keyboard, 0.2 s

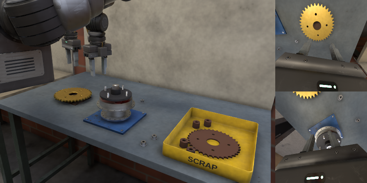R -160 279 931, 0 100 0, 73 0 68, 45. L -323 288 1121, 0 100 0, -69 0 72, 60. Base. Camera 471, 1 36 93, 100 -3 0

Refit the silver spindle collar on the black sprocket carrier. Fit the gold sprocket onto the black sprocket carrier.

L> d1 B -4 0 1.6
